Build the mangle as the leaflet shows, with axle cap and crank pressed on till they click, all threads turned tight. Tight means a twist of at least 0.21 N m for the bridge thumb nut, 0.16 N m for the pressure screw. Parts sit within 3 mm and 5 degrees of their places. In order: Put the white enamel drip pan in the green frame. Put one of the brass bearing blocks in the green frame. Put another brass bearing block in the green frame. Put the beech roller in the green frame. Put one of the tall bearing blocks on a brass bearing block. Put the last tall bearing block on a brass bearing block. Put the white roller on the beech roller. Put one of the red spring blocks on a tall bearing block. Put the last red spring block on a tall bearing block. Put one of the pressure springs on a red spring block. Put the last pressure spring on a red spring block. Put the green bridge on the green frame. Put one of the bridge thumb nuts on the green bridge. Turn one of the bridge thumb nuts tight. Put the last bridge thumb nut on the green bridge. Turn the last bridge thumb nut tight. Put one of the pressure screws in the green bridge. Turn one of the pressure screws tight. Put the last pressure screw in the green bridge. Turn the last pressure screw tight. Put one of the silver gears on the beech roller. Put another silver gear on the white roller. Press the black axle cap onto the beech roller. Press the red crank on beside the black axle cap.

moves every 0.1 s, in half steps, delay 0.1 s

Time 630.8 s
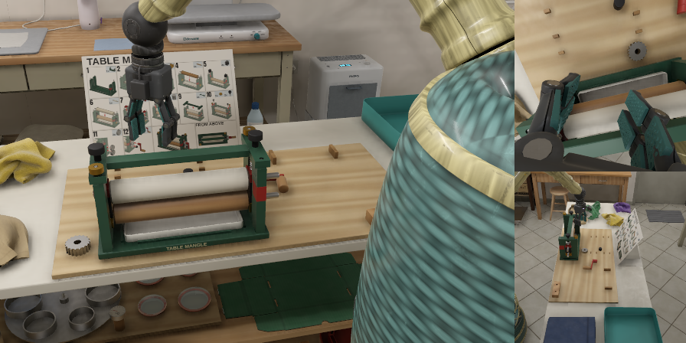C529 R448622509498600502596502474063e529485466

R549572555504438500500
R549568553504438500500e539548576
R546566551504438500500e541550572
R546564549504442498500e536550564
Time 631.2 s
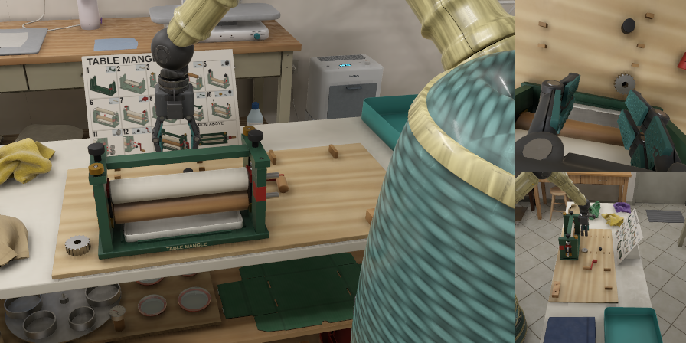C529 R457635519497600503599502513063e537495482

R537554540504454498500e528542549
R523536527504468500500
R512516513502482500500
R504502502
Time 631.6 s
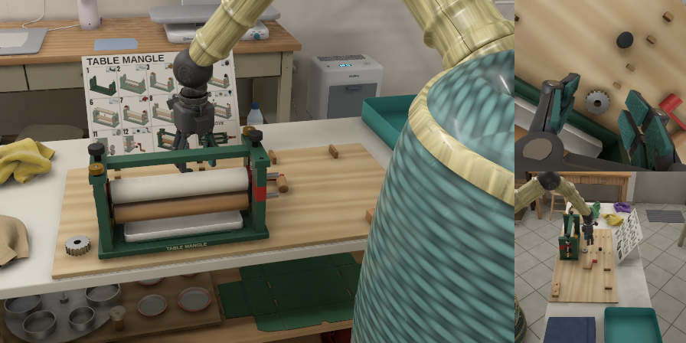C529 R466649530497600505586500550063e544504494

hold
hold
R507510487
R515522474502500502500
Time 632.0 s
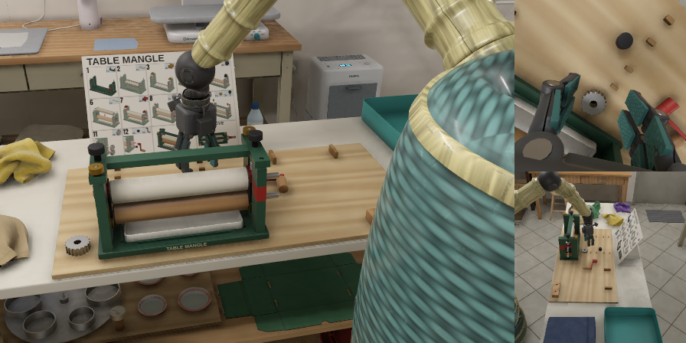C529 R467650531497600505584500555063e544505494

R520536467
R522542465500502502500
R515548474
R509550487
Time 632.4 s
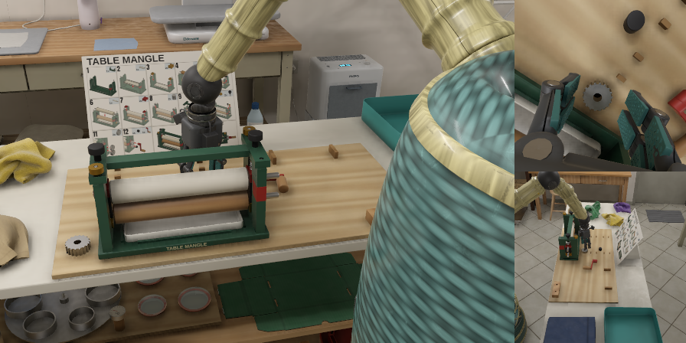C529 R471657524496600506584500554063e541504493

R503544496
R500532498
R500516498
Re500504502
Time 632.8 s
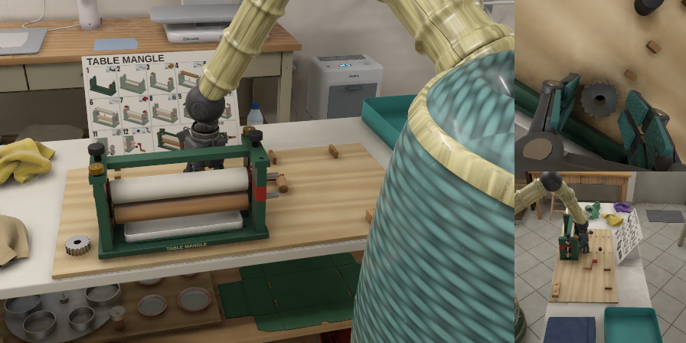C529 R472667523496600506584501554064e536509493

hold
R500500500500500500474
hold
hold
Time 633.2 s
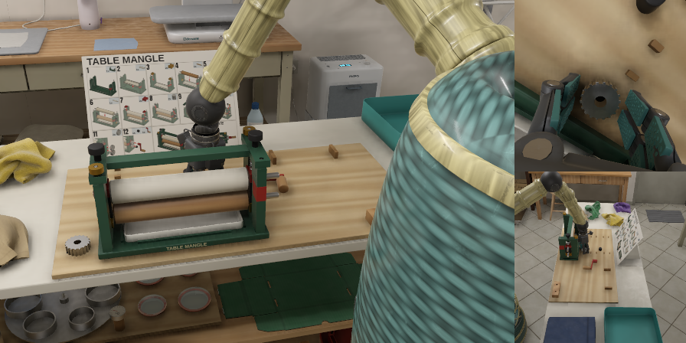C529 R472667523495600506584501554063e536510494

R500498498
hold
hold
R500476500
R500452500
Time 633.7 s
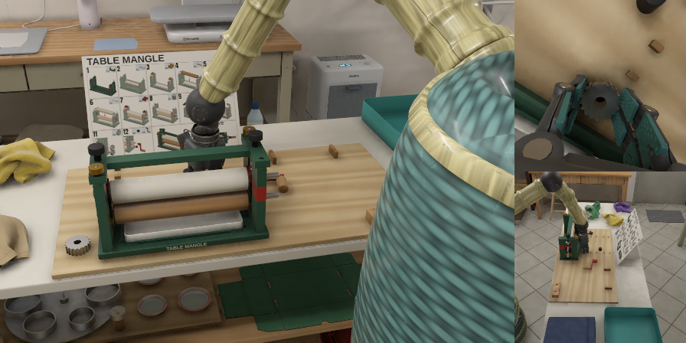C529 R472667523495600506584501554046e536510494

R500436498e533462492
R502430498e537460492
R502414504e547452486
R505402505500500500500e556448483
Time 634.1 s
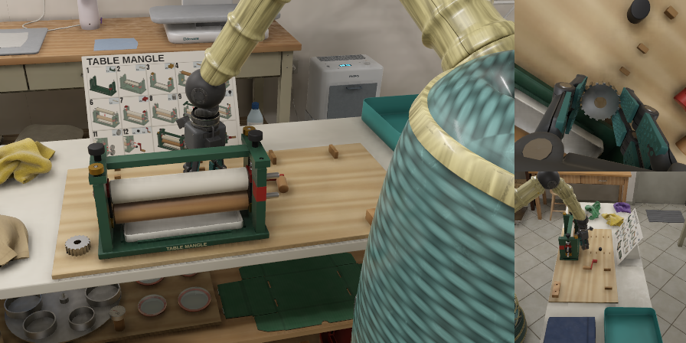C529 R472655523495600506584501554046e542502492

R509404507498506504500e565454490
R513420509497514510500e572464499
R520446516492524519500e580480511
R527468521489530524500e589494522
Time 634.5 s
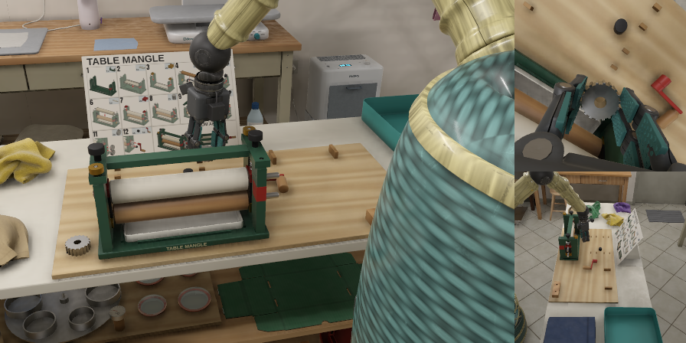C529 R473638524493600506586503551046e556492489

R539484526485536530500
R552496530480544535500
R560506529474546535500
R562514527472544534500
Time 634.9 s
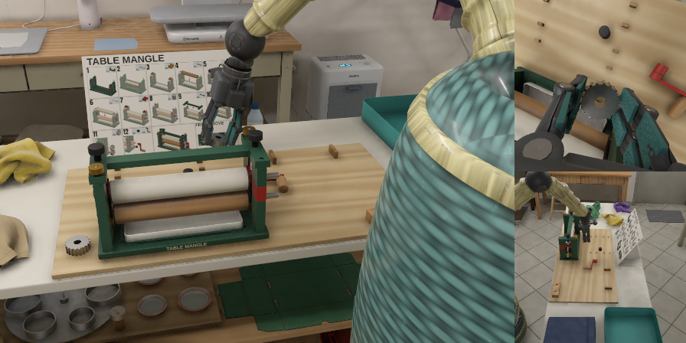C529 R482632530471596499593529523046e580494496

R561522519470542532500e640568542
R560526511468542532500e629570531
R561526501465540530500e628578523
R560528493461538531500e629588517
